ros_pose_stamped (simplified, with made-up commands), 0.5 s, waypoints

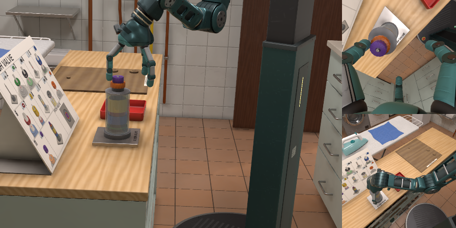R 194 442 192, 0 0 -100, -79 -61 0, 122, tips 0 -72 152, 59 34 152, -59 34 153. Base. Camera -610 1795 618, 43 -84 -32, -88 -46 4
pose: {position: {x: 0.1940, y: 0.4419, z: 0.1920}, orientation: {x: 0.896, y: -0.443, z: 0.001, w: 0.002}}
gripper: {position: 0.1223}
thumb: {thumb_x: 0.0000, thumb_y: -0.0724, thumb_z: 0.1518}
index: {index_x: 0.0592, index_y: 0.0342, index_z: 0.1524}
middle: {middle_x: -0.0586, middle_y: 0.0338, middle_z: 0.1526}
base: {forward: 0.0000, left: 0.0000, turn_left: 0.000}

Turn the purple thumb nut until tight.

pose: {position: {x: 0.2339, y: 0.4702, z: 0.1914}, orientation: {x: 0.965, y: -0.261, z: -0.001, w: -0.001}}
gripper: {position: 0.1206}
thumb: {thumb_x: 0.0000, thumb_y: -0.0683, thumb_z: 0.1528}
index: {index_x: 0.0596, index_y: 0.0342, index_z: 0.1524}
middle: {middle_x: -0.0587, middle_y: 0.0343, middle_z: 0.1526}
base: {forward: -0.0002, left: 0.0000, turn_left: 0.001}
